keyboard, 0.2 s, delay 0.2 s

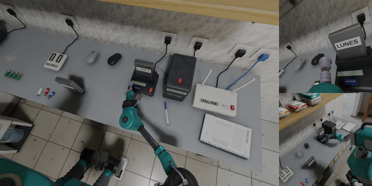R -79 548 274, 0 4 100, 97 24 -1, 40. Camera 725, -6 93 37, 100 7 0

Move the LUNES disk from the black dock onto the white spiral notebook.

> d14 f15 w15 i2 e6 j10
